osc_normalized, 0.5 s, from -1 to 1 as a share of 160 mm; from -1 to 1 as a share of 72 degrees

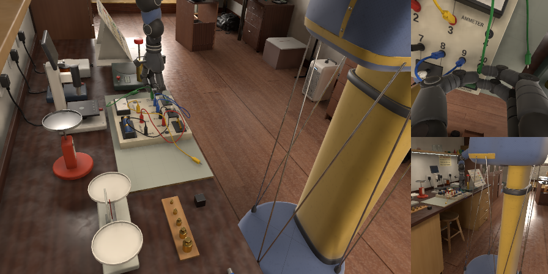R 632 -382 835, 1 2 -100, 37 -93 -1, 0, tips 0 -13 157, 15 12 158, -15 5 159. Base. Camera 733 730 1431, -24 -77 -59, -97 23 9

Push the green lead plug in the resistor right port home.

[-0.003, -0.001, -0.019, 0.000, 0.000, 0.000, 1.00, 0.000, 0.000, 0.000, 0.000, 0.000, 0.000, 0.000, 0.000, 0.000, 0.000, 0.000, 0.000]
